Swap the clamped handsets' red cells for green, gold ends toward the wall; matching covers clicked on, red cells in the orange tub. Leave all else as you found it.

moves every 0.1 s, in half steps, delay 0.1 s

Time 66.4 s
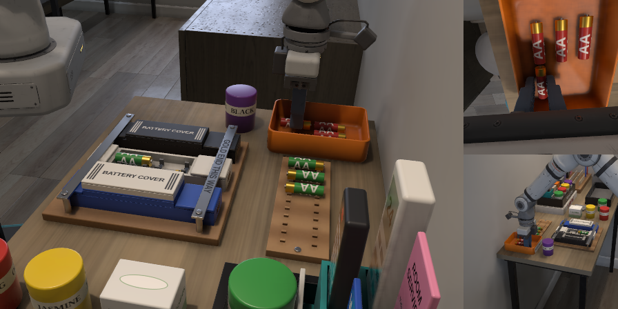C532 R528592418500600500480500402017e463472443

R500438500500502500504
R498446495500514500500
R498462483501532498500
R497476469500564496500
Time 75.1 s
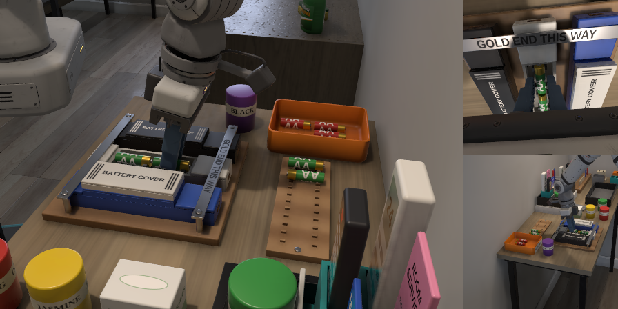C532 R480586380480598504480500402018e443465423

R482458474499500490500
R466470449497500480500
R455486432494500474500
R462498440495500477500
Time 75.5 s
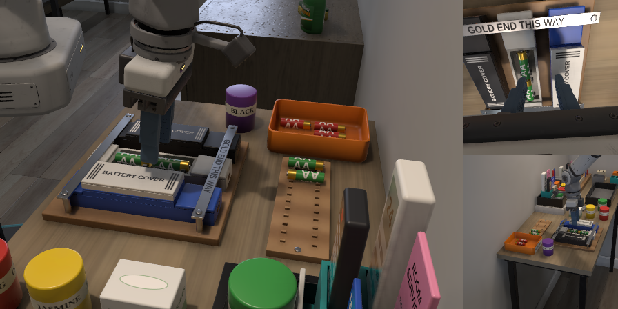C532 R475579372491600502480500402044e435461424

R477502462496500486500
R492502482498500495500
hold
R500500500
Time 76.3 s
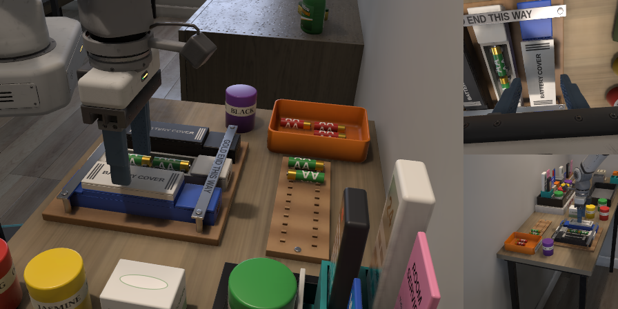C532 R471580364500600500480500402056e429459421

R502522501
R500520500
R500514500
R500508500
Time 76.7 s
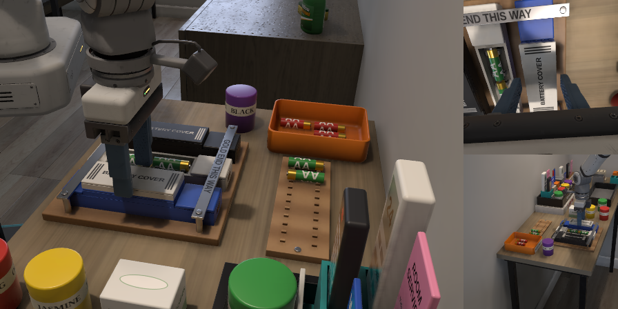C532 R471584364500600500480500402056e430461419

R500504500
hold
R500500500500500500478
hold
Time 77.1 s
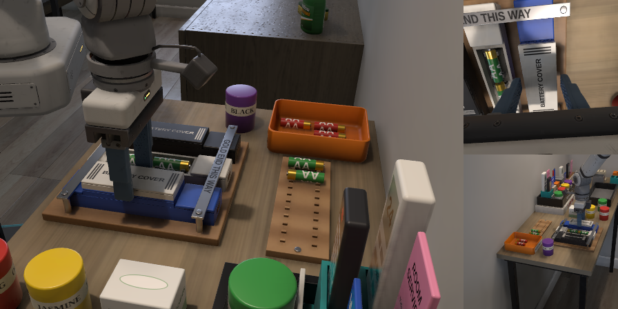C532 R471585364500600500480500402056e431462419

hold
hold
hold
hold
R500492500
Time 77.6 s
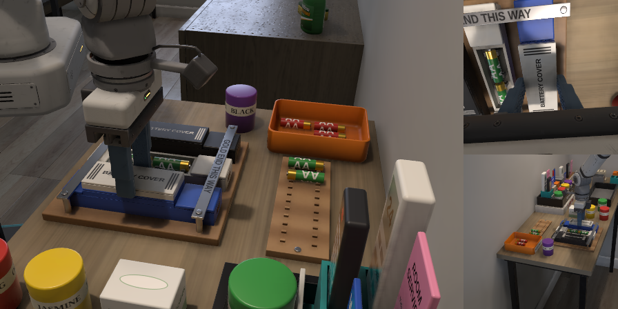C532 R471585364500600500480500402045e431462419

R499486502
R502486513
R507490529
R512494557
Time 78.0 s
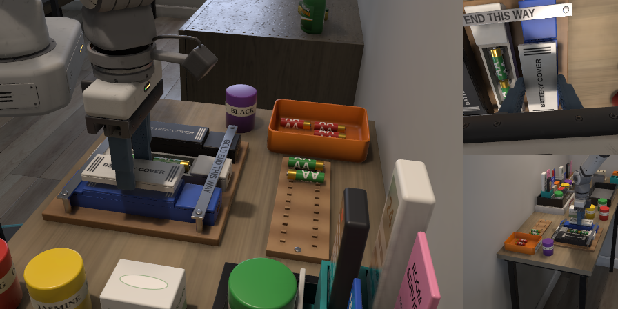C532 R471583366500600500480500402045e430461420

R513500576
R512506566
R509512542
R505508516
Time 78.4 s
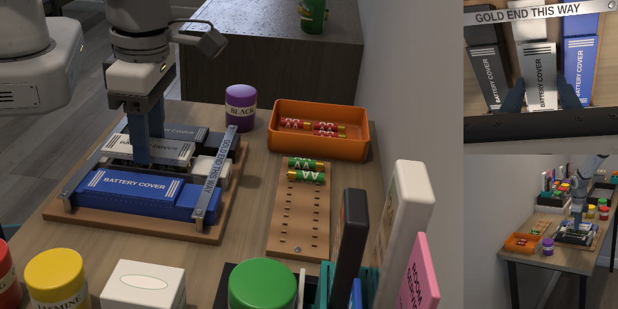C532 R474583380500600499480499402045e431457427

hold
R499500502
hold
R500500500
R501504498
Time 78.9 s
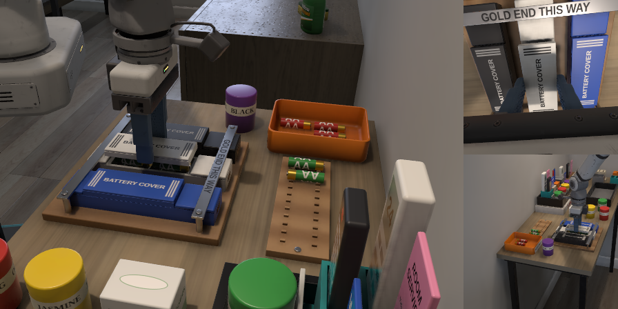C532 R474584381500600500480500402045e431457428

R501510498
R500514500
R500514500
R500516500
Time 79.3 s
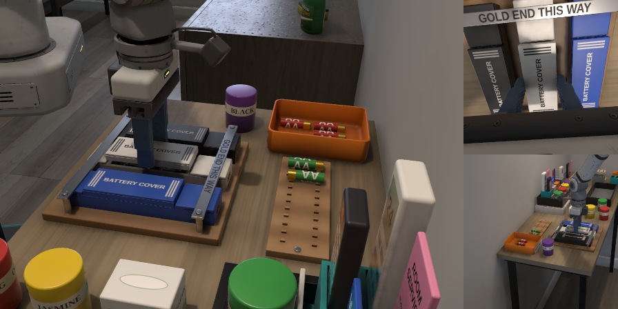C532 R474586381500600500480500402045e432458427

R500516500
R500518500
R500522500
R500524500
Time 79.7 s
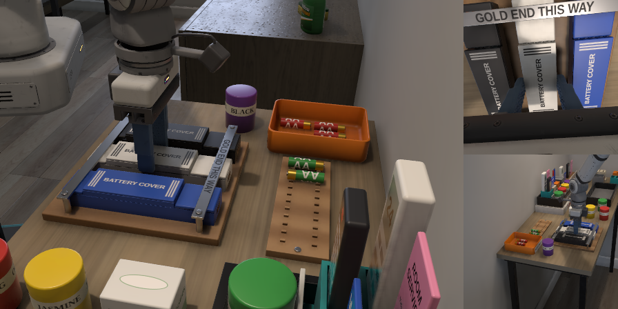C532 R474587381500600500480500402045e433458426

hold
hold
R500510500
R500500500
R500496500
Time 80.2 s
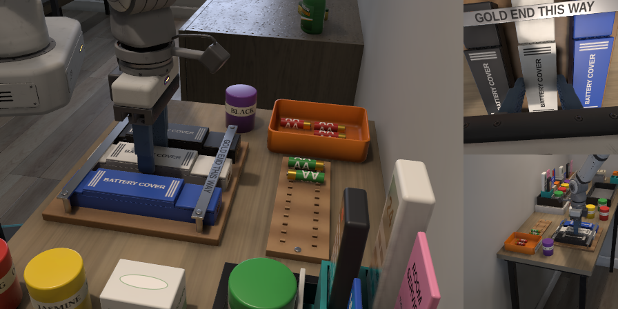C532 R474587381500600500480500402045e433459426

hold
hold
R500500500
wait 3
R500500500500500500511
hold
hold
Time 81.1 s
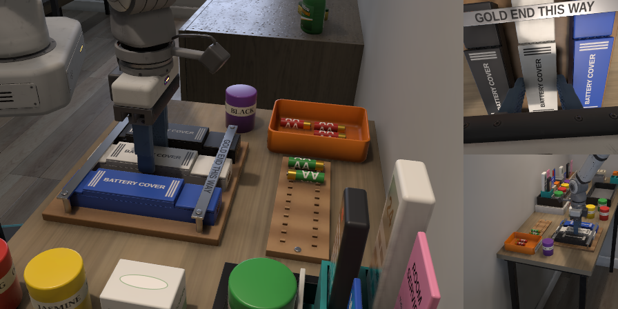C532 R474587381500600500480500402047e433458426

hold
R500496500
R500486500
R500478504
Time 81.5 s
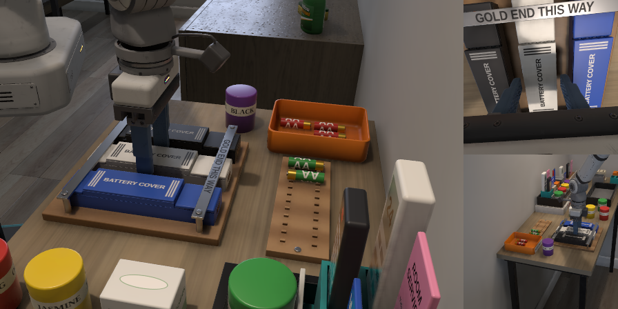C532 R474587381500600500480500402056e433458426

R502478517
R507484538
R513492564
R516502575
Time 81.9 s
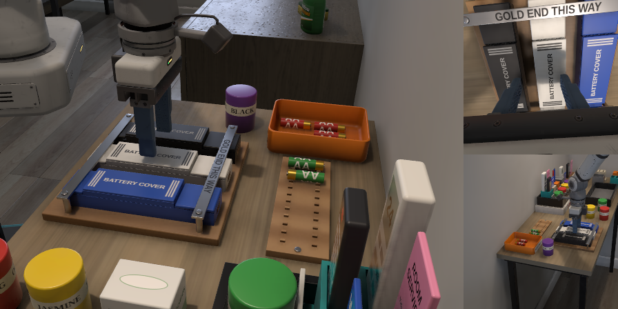C532 R475583387500600500480500402056e431455430

R511512559
R507518533
R502518513
R500516504
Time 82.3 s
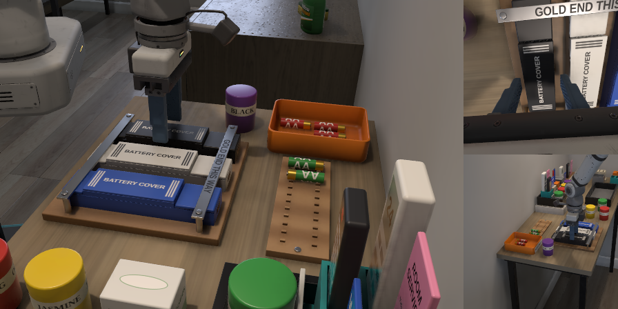C532 R477585397500600500480500402056e433454436

R500512500
hold
hold
R500500500500500500478
hold
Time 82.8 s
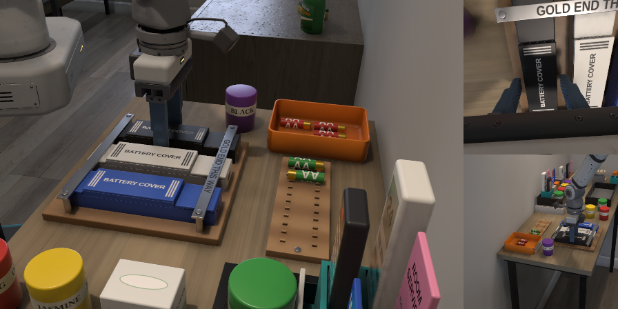C532 R477587398500600500480500402056e434455435

hold
hold
hold
hold
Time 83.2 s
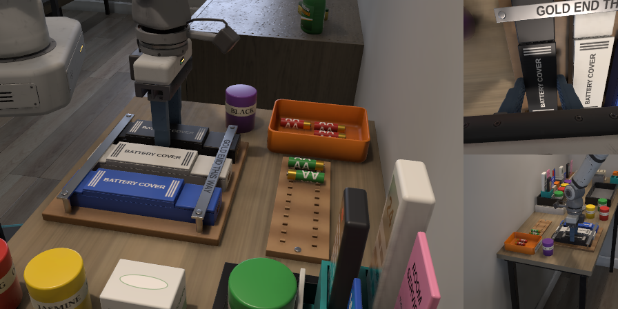C532 R477588398500600500480500402045e434455435

R500492500
R500486500
R500476500
R498468499
R495482488
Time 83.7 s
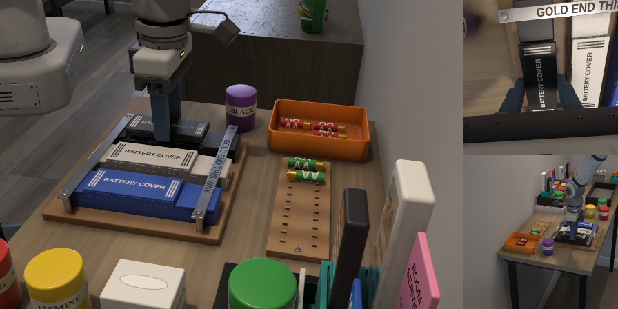C532 R477584398500600500480500402045e433454436

R494490469
R490494444
R484498425
R486506435
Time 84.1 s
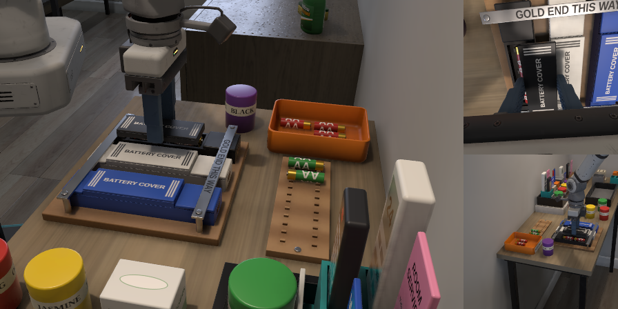C532 R476582389500600500480500402045e431454434

R491512458
R496512482
R498510495498500499511
R500504500
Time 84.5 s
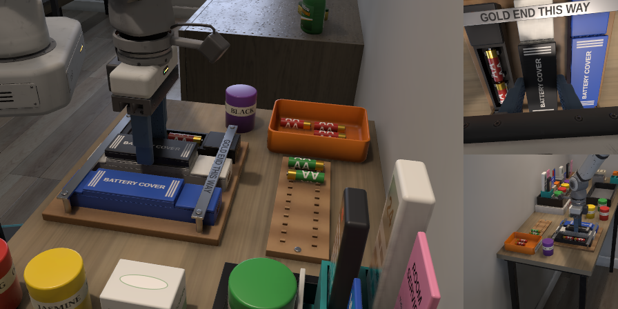C532 R474585381500600500480500402045e432457428

R502500501500500500500
hold
R500500500
hold
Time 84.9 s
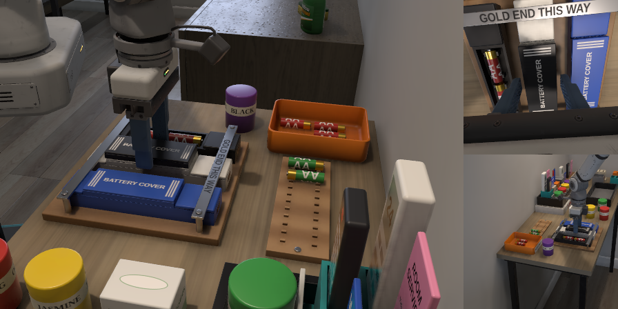C532 R474585381500600500480500402056e432457427

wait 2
R500488500
R499478502
R497478514
R493484533500500500460
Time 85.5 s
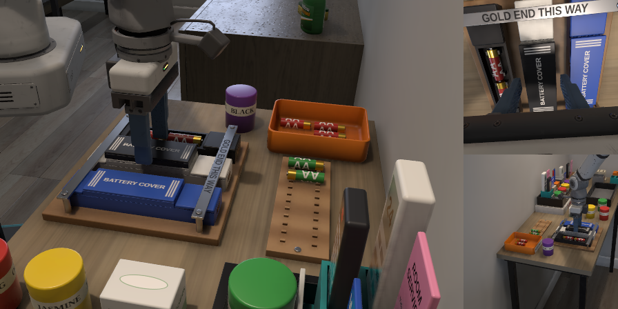C532 R474583381500600500480500402056e431456429

R489492560500500500460
R487502582500500500461
R488516571
R492528544
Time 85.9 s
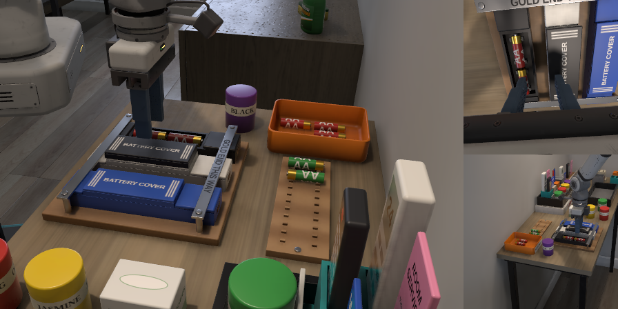C532 R472581393500600500480500402035e428452436

R497522519
R499508506
hold
hold
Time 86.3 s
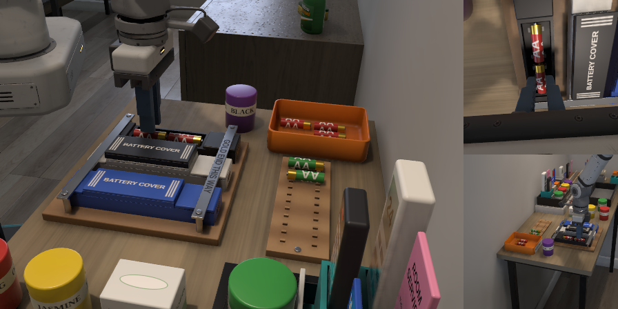C532 R471585399500600500480500402014e429452437

hold
hold
R500508500
R500516500
R502520501
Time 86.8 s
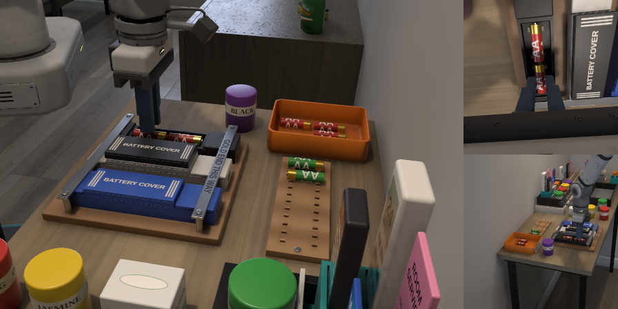C532 R471585399500600500480500402014e429452437

R500518500
R500514500
R500510500
hold
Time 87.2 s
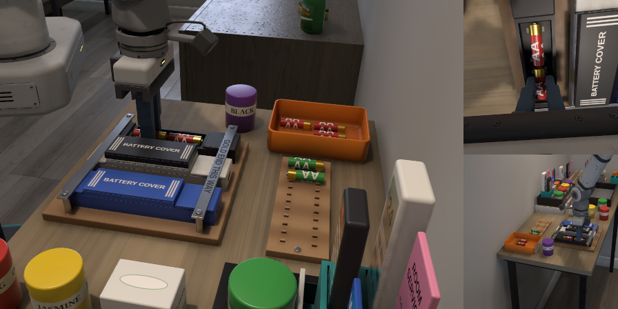C532 R471589399500600500480500402014e432454435

hold
R500500500500500500485
hold
hold
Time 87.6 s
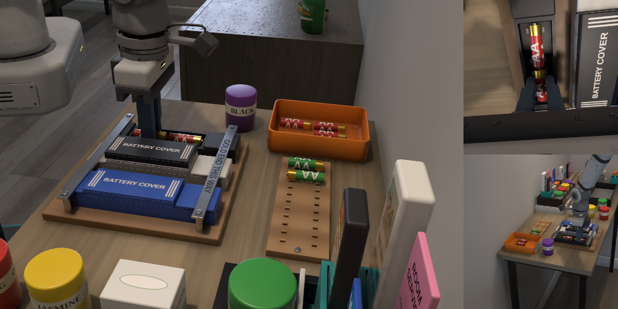C532 R471590399500600500480500402014e432454435

hold
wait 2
R500492500
R500484500
R500472500
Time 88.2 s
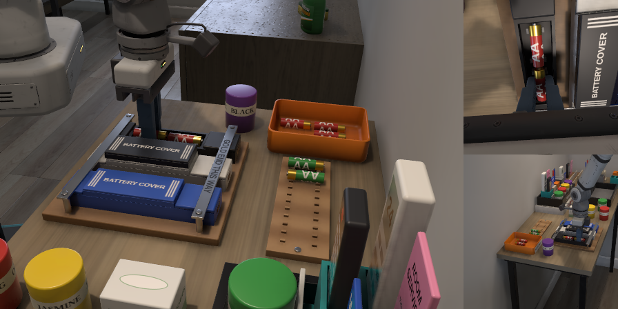C532 R471589399500600500480500402013e432454435

R502466501
R512460502
R530458503
R559466505
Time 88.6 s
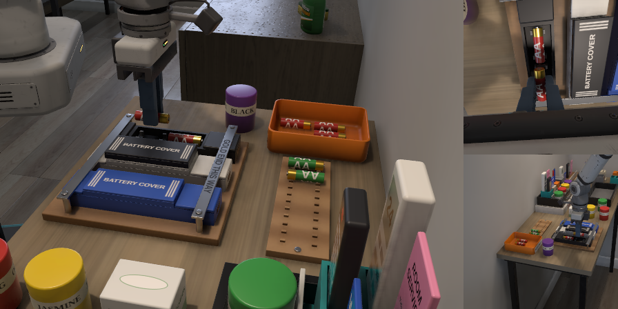C532 R473581399500600500480500402013e428451438

R587474507
R606486511
R612496512
R615500511
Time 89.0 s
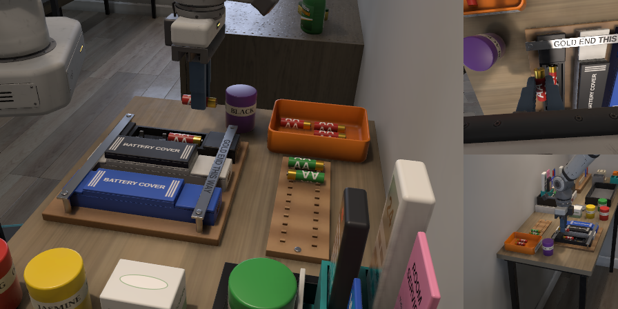C532 R492576401500600500480500402013e435453440

R615502511
R608508512
R597518510
R571528507
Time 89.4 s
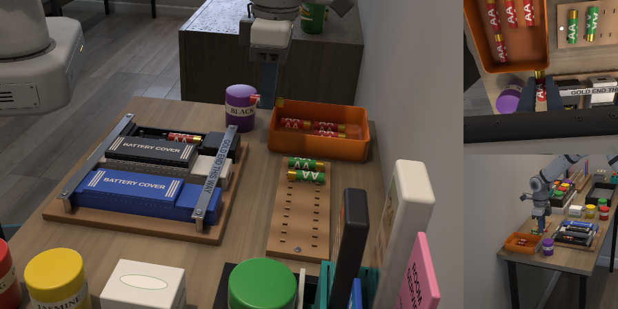C532 R516578404500600500480500402013e449462439

R544532504
R518520501
R504506500
hold
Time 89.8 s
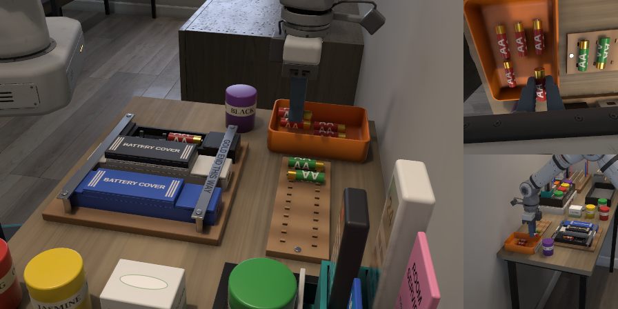C532 R525583404500600500480500402013e457469438

hold
R498518499
R498536499
R500544500
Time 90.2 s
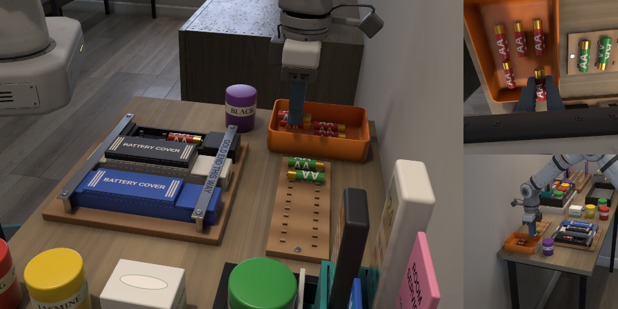C532 R525586404500600500480500402013e458470438

R500542500
R500532500
R500520500500500500510
R500508500500500500504
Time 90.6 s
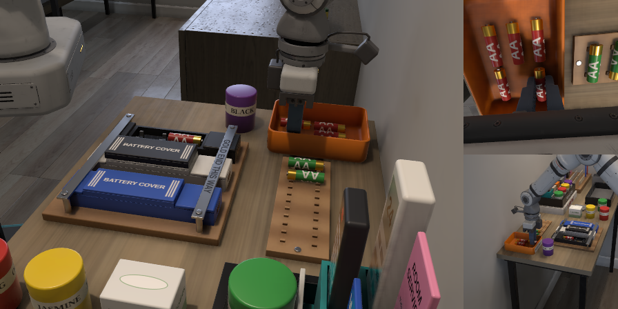C532 R525594404500600500480500402013e461474436

hold
hold
hold
hold
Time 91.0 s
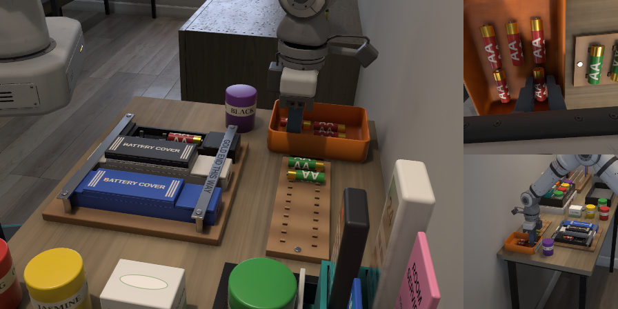C532 R525594404500600500480500402017e462474436

hold
R500484500
R500468500
R498448499
R498438499500502500504
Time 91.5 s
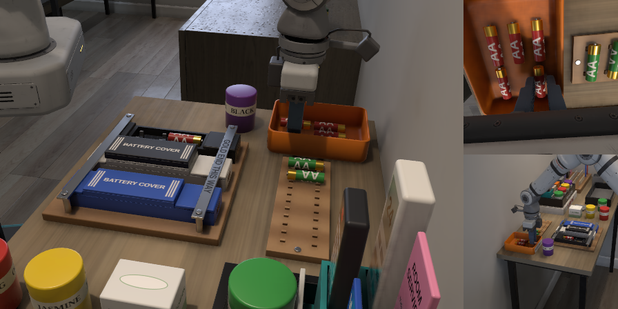C532 R525591404500600500480500402017e460473436

R500446496500514500500
R499464493501532498500
R500476484500564496500
R499482477501592494500
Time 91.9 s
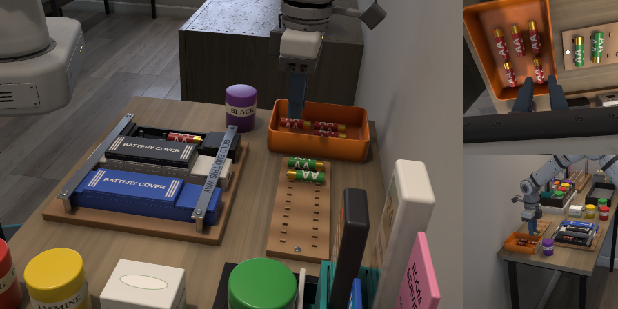C532 R525580403501600500469500405021e456468438

R499490470501604494500
R500498466502608492500
R500500468505610491500
R498500467507612492500
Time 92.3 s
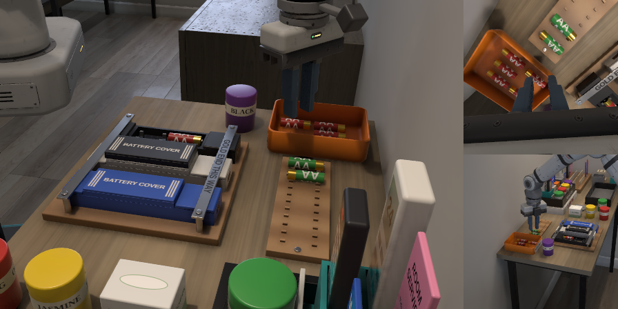C532 R525578397506600499413504451021e454467436

R500498468508610490500
R500500468509610491500
R500500468510610490500
R500500468512610491500
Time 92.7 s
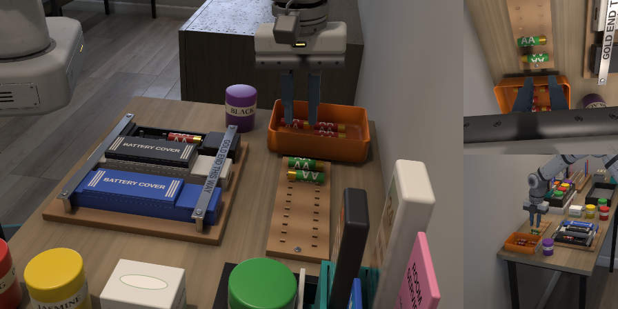C532 R524578390511599498406511532021e452467433

R500498468514608492500
R500500468515608490500
R499512470516608488500
R498522474515600490500
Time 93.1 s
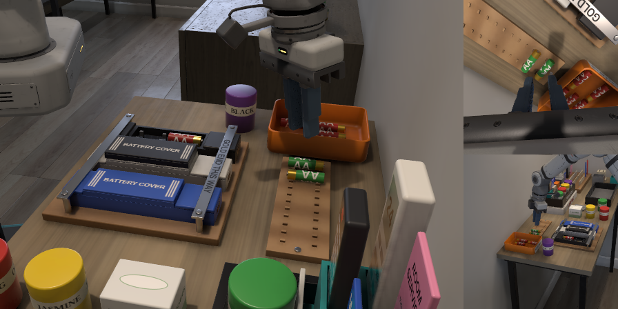C532 R525578383516599497461509591021e451468429

R499532481513574493500
R500536488509546496500
R499526493504522497500
hold
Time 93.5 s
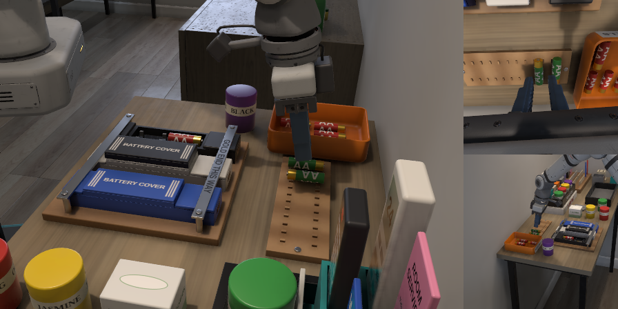C532 R524584379520598496517500599021e452471426

hold
R499498502500500500500
hold
R502502501
R503512499
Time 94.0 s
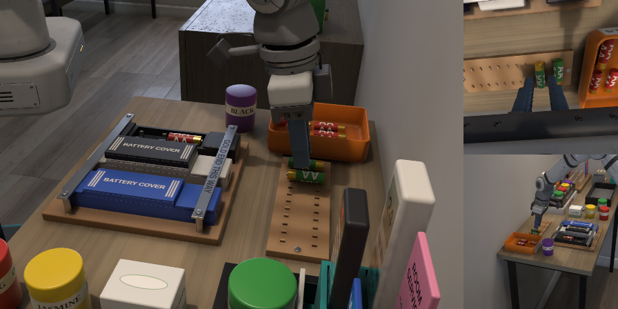C532 R524585379520598496520500598021e453472425

R504524497
R506530497
R505528498
R504518500
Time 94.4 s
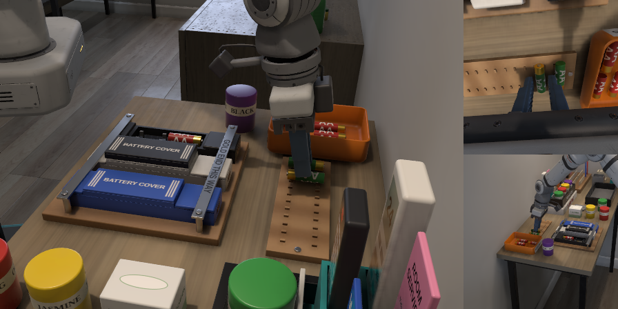C532 R525590378520598496520500598021e455474424

R503512499
hold
hold
R500498500500500500479
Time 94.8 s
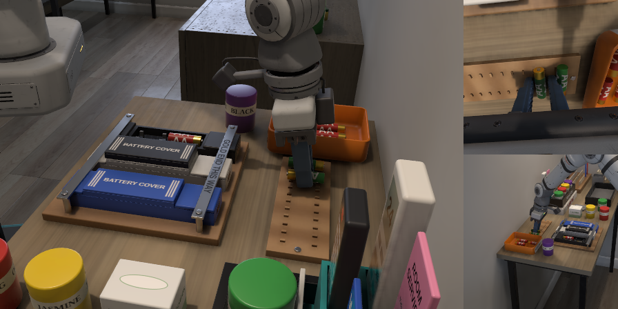C532 R526593378520598496520500598021e456476423

hold
hold
hold
hold
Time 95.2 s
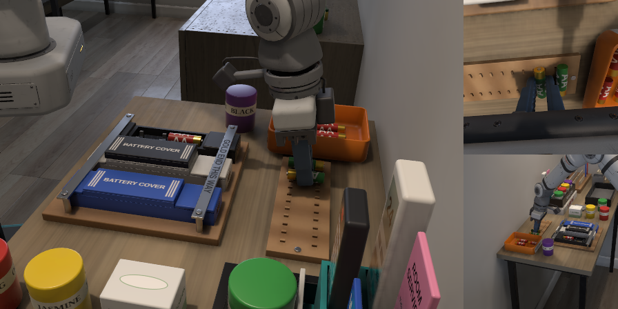C532 R526593378520598496520500598013e456476423

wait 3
R497492501
R495482502
R493470501
R492462502500498500500
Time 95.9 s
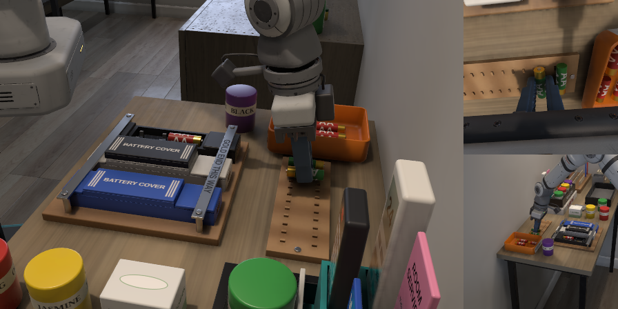C532 R525591378520598496520500598013e455475424

R486458504498486504500
R480458507494468506500
R464466515490438510500
R448476519488410514500
